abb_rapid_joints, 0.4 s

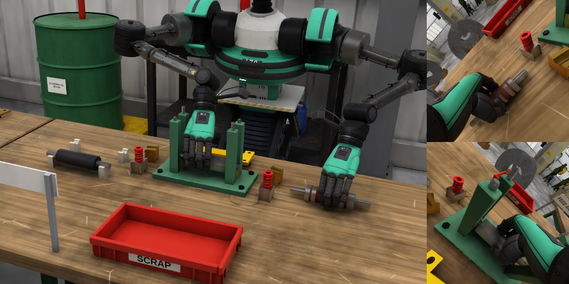R joints 99 29 -101 103 53 -64 75, 540 2 47, -1 2 -100, 98 19 0, 30, tips 15 26 124, 22 73 126, 4 70 125, -12 68 122, -28 86 110. L joints 74 74 -77 103 69 -47 21, 547 330 18, -1 0 -100, -97 22 1, 32, tips 16 -26 124, 21 -73 126, 5 -71 125, -12 -69 122, -27 -87 109. Torso joints 234. Base. Camera 1677 408 637, -87 -30 -40, -34 94 3
T_ROB_R: MoveAbsJ [99.1,29.3,-100.9,102.7,53.2,-64.4,74.6], vmax, fine, tool0;
T_ROB_R: g_MoveTo 30.2;
T_ROB_R: Set_thumb [15.0,26.2,123.7];
T_ROB_R: Set_index [21.8,72.8,125.9];
T_ROB_R: Set_middle [3.8,70.0,125.2];
T_ROB_R: Set_ring [-12.2,68.3,121.9];
T_ROB_R: Set_little [-27.6,86.3,109.6];
T_ROB_L: MoveAbsJ [74.1,74.5,-76.7,103.0,69.2,-47.4,21.0], vmax, fine, tool0;
T_ROB_L: g_MoveTo 31.6;
T_ROB_L: Set_thumb [15.9,-25.5,123.7];
T_ROB_L: Set_index [20.8,-73.2,125.6];
T_ROB_L: Set_middle [4.7,-71.0,125.0];
T_ROB_L: Set_ring [-12.1,-68.8,121.7];
T_ROB_L: Set_little [-27.4,-86.6,109.1];
Set_torso [234.5];
Set_base [0.0,0.0,0.0];

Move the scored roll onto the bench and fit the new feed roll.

T_ROB_R: MoveAbsJ [99.0,29.7,-100.8,103.3,52.9,-64.6,74.8], vmax, fine, tool0;
T_ROB_R: g_MoveTo 14.8;
T_ROB_R: Set_thumb [16.7,53.6,113.3];
T_ROB_R: Set_index [21.4,59.7,122.8];
T_ROB_R: Set_middle [4.0,61.5,122.3];
T_ROB_R: Set_ring [-12.0,63.9,120.6];
T_ROB_L: MoveAbsJ [74.1,74.9,-76.6,103.7,69.0,-47.5,21.5], vmax, fine, tool0;
T_ROB_L: g_MoveTo 16.8;
T_ROB_L: Set_thumb [16.7,-50.5,114.6];
T_ROB_L: Set_index [20.6,-58.6,122.1];
T_ROB_L: Set_middle [4.8,-63.3,122.1];
T_ROB_L: Set_ring [-11.9,-64.3,120.4];
T_ROB_L: Set_little [-27.3,-86.6,109.1];
Set_torso [235.5];
